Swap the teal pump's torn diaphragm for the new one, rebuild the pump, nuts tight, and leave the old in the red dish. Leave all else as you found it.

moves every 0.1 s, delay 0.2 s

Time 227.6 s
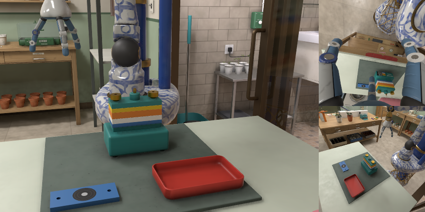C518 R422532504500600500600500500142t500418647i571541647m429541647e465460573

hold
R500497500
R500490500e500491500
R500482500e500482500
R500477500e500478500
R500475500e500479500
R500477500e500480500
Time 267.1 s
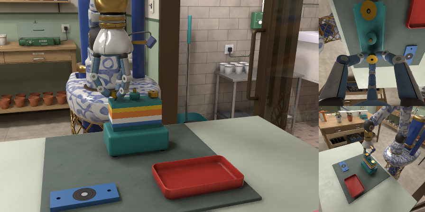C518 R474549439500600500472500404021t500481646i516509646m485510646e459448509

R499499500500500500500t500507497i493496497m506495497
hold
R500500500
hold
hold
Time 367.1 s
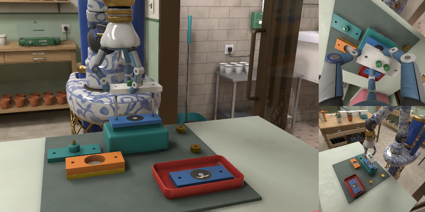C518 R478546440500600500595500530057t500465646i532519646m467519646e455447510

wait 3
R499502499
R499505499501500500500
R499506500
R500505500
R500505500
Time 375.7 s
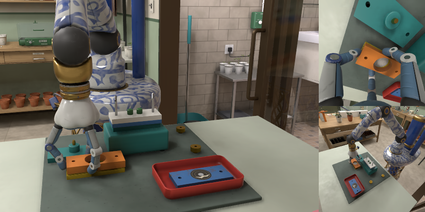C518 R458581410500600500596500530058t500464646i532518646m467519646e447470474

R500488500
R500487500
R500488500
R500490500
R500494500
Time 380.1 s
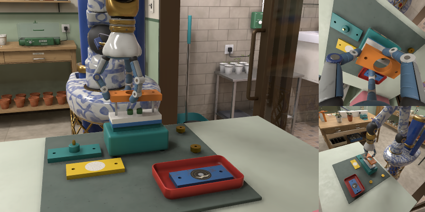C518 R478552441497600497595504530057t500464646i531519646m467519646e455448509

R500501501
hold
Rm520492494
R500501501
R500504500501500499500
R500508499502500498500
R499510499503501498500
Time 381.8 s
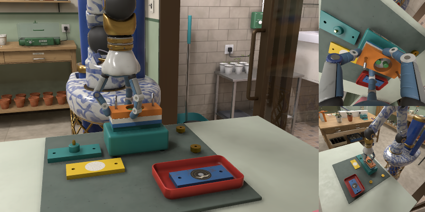C518 R478561440500600501596500530058t500464646i532519646m467519646e455451501

R500500500500500500500t500498500i501501500m499501500
Rt500498500i501501500m498501500
Rt500494500i504503500m495503500
Ri504503500
Ri503502500m497501500
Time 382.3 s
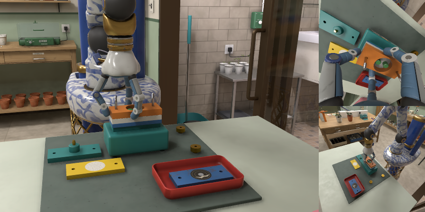C518 R478561440500600501595500530063t500462646i534520647m465521646e455451501

R499498500t500498500m499500500
R499492500m501499500
R500485500
R501476501
R499470499
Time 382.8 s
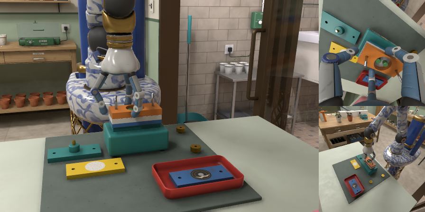C518 R478559440500600501595500530072t500457646i538522647m461522646e455450502

R495472494
R490478485
R481485471500500500500
R472492459499500500500
R470505455
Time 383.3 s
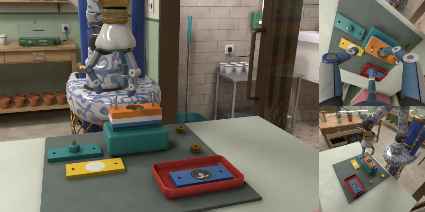C518 R475545435500600501595500530071t500457646i538522647m462522646e454449506

R471519457
R476537465499500500500
R481550473
R488553483
R494548491
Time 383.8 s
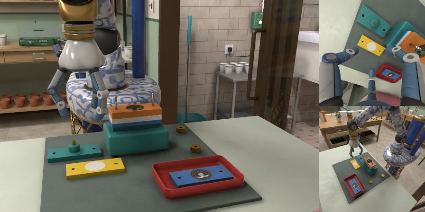C518 R461555413500600501595500530071t500457646i538522647m462522646e449458488

R499535497
R500522500499501500500
R500511501
hold
hold
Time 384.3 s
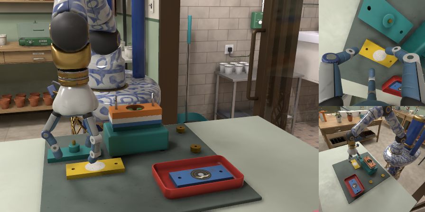C518 R458575410500600501596500529071t500457646i538522647m462522646e447467477

hold
hold
R501505500
R501510500
R500516500500501500500
R500519500
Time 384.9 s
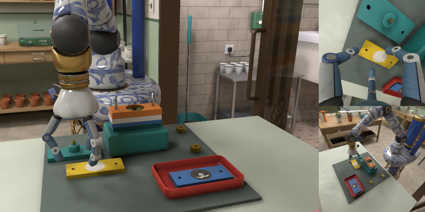C518 R458576410500600500596500529071t500457646i538522647m462522646e447468476

R500515500
R500509500t500502500i498498500m502499500
Rt500505500i496497500m504498500
hold
R500501500t500505500i496497500m504498500
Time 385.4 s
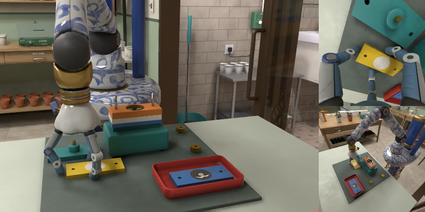C518 R459584410500600500596500528070t500457646i537522647m462522646e447471473

Rt500505500i496497500m504497500
hold
Ri495498500m504498500
Ri497499499
Rt500507498i490495497m510494497
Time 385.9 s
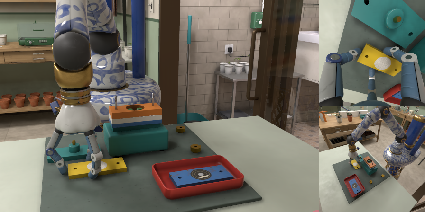C518 R459584410500600500596499528061t500464647i534520647m466520647e447471473

Rt500513497i483491495m517490495
Rt500514496i482490495m519489494
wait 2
R500499501
R500497500
R500493500
R500490500
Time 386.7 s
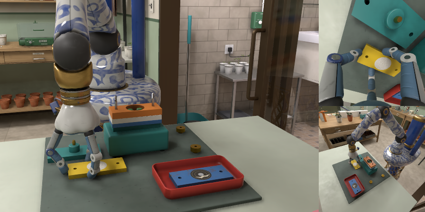C518 R458584410500600500596500528056t500466646i532518646m467518646e448471473

R500488500
R500487500
R500488500
R500490500
hold
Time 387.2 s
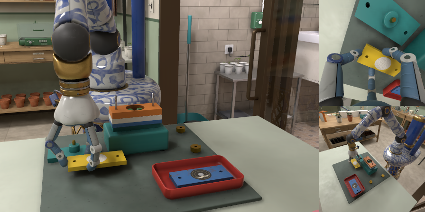C518 R458578410500600500596500529056t500466646i532518646m467518646e447469475

R500498500
hold
hold
R500494500
R500487501
R501476502
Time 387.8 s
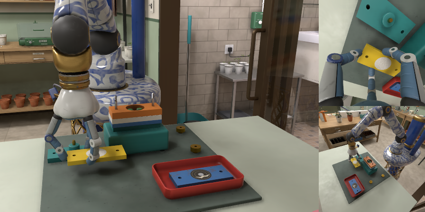C518 R458576410500600500596500528056t500466646i532518646m467518646e447468476

R503465503
R506455509500499500500
R510450515
R515453523
R520460531
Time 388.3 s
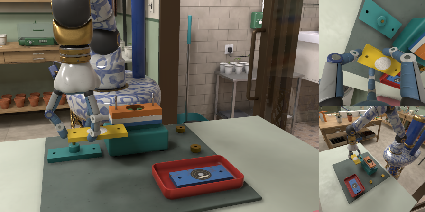C518 R460560412500600500596500529056t500466646i532518646m467518646e448461484

R526473538
R529486542
R526498539501499500500
R521506533
R514509522i484492495m517492495
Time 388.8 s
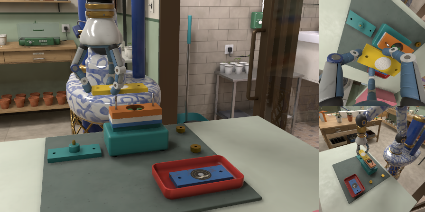C518 R471542430500600499596500529056t500466646i532518646m467518646e453450503

R508508511
R503505504
hold
hold
hold
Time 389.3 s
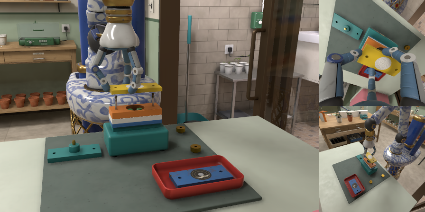C518 R478546440500600500595500530056t500466646i532518646m468518646e454447510

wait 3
R500502500500501500500
R499504500500502499500
R499505500
R500506500
R500506500
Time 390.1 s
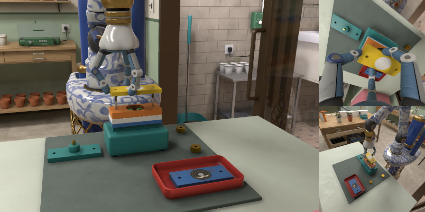C518 R477547440501600500596499528056t500466646i532518646m468518646e454448509

R500505500
R500503500
hold
hold
hold
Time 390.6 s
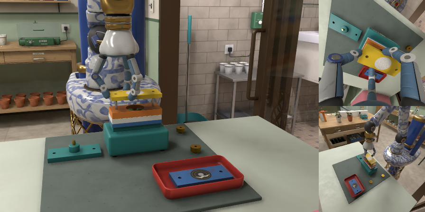C518 R478550440501600500596499528056t500466646i532518646m468518646e454448508

R500500501497500502500
R501502502495500503500
R502503503
R500504501499500501500
R500506500
R501506501
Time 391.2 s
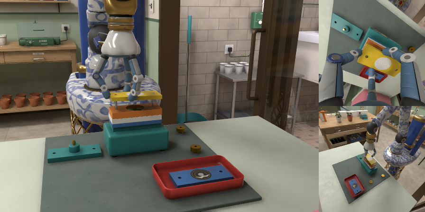C518 R478550440498600495596503528056t500466646i532518646m467518646e455447510

R500504501
hold
hold
hold
R500502500501500499500
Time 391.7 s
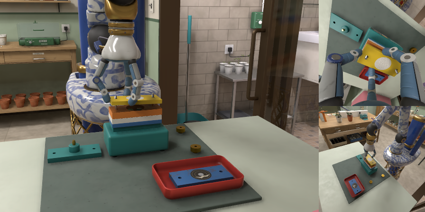C518 R478553440498600495596504528056t500466646i532518646m467518646e455448509

R500505499502500498500
R500506499502500499500i483493495m517491495
R500507500
R500506500501500499500
R500505499502500498500t500509497i487494496m513494496
R500503499502500499500t500503499i496498499m505498499
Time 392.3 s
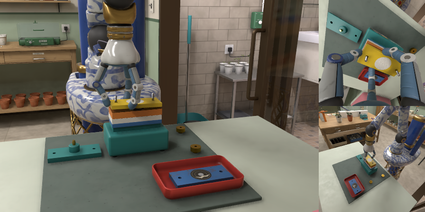C518 R478556440499600498596502528056t500466646i532518646m467518646e455449506

Rt500499500i501500500m499500500
Rt500499500i501500500m499500500
Rt500498500i501501500m499501500
Rt500498500i502501500m498501500
Rt500493500i505503500m495503500
Rt500493500i505504500m495504500
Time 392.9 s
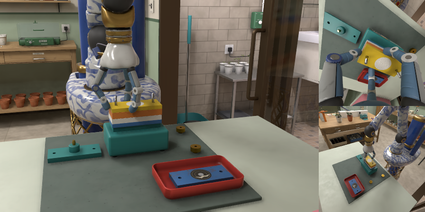C518 R478557440500600500596500528060t500464646i534519646m465519646e454449504

Ri503502500m497502500
R499498500m500501500
R500492500
R500486500
R499479500
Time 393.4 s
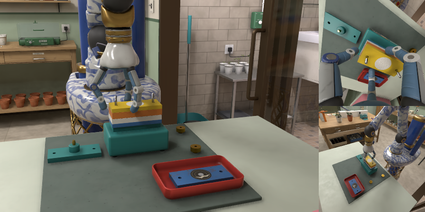C518 R477556440500600500596500528072t500457646i538522646m461522646e454449504

R495476499
R483484495
R469497490
R456510485500499500500
R448519483
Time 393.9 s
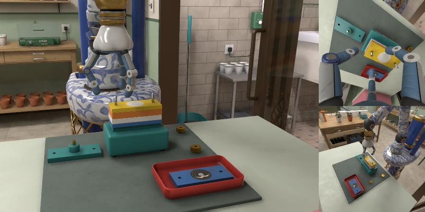C518 R474547439500600500596500528072t500457646i538522646m462522646e454448509

R447530483
R452539485
R464543489
R477542493
R490533497
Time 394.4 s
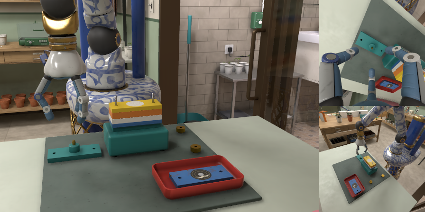C518 R446562429501600501596499529072t500457646i538522646m462522646e445453498

R497521499
R499509500499500501500
hold
hold
R501500500
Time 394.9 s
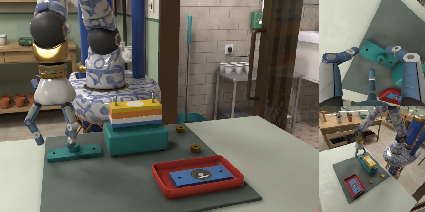C518 R442575428500600500596500529072t500457646i538522646m462522646e442458489

hold
hold
hold
R500505500
R501510501
R501515501
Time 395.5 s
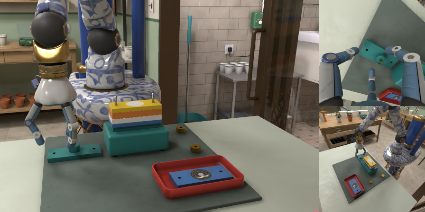C518 R442575428500600500596500529072t500457646i538522646m462522646e442458489

R500518500
R500515500
R500509500t500502500i498499500m502499500
Rt500504500i496498500m504498500
R500501500
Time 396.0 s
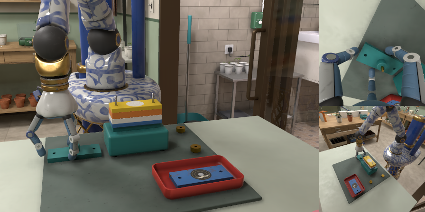C518 R442583428500600500596500529072t500457646i538522646m462522646e441461485

Rt500504500i496498500m504498500
Rt500504500i496498500m500500501
Rt500499500m499500500
Ri496498500
Rt500503500m505497499
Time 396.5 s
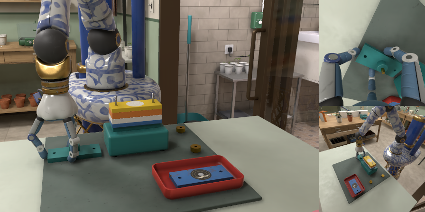C518 R442584428500600500596500529063t500462646i534519646m464521647e441462484

Rt500510498i490494497m512493497
Rt500515497i484491495m519489495
Rt500514496i482490494m519489494
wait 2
R500498500m518490495
R500496500
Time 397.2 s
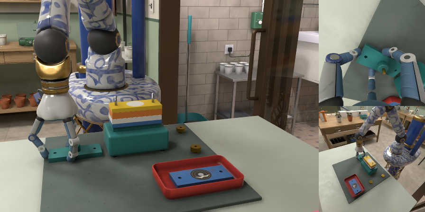C518 R442584428500600500596500529057t500464646i531517646m467519646e441462484

R500493500
R500490500
R500488500
R500487500
R500488500
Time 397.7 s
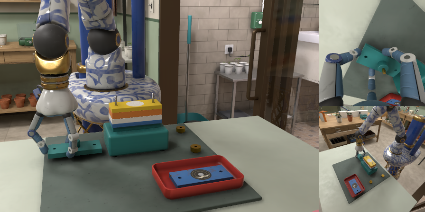C518 R442580428500600500596500529057t500464646i531517646m467519646e442460486

R500490500501500500500
R500494500
hold
hold
R500494500i483492494m518491494
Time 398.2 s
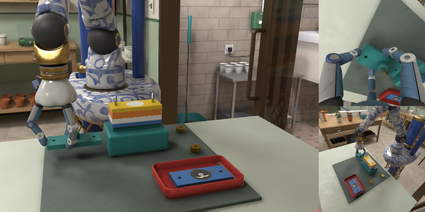C518 R442576428500600500596500529057t500464646i531517646m467519646e442458488

R500486500
R501475501
R503464501
R507453502
R511446503
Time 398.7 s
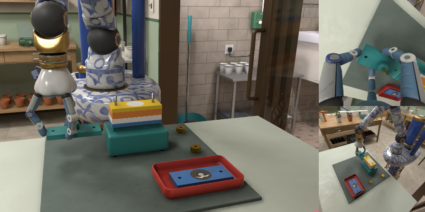C518 R443567428500600500596500529057t500464646i531518646m467519646e443456492

R519446506
R526450508
R534462511
R540475512i482493495
R545491513
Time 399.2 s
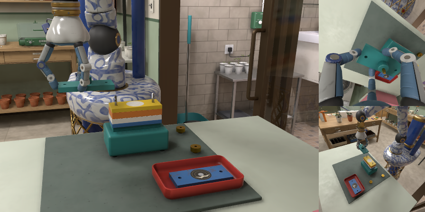C518 R452540432499600500596501529057t500464646i531518646m467519646e448449506

R546505514501499499500
R540516513
R530522510
R517520505
R508514502
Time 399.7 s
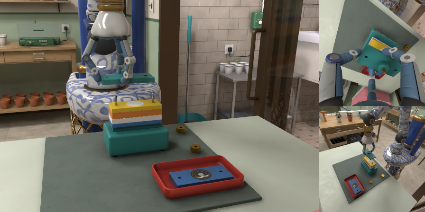C518 R475541439500600500595500530057t500465646i531518646m467519646e454447511

R502507501
hold
hold
R500499500
hold
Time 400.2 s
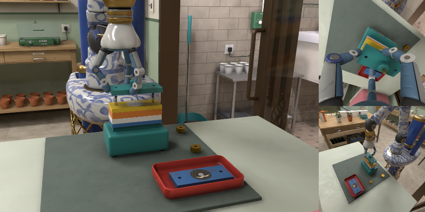C518 R478546440500600500595500530057t500465646i531518646m467519646e454448509

Ri482492494m519491494
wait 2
R499502500
R499505500499500499500
R499505500
R500505500
R500506500
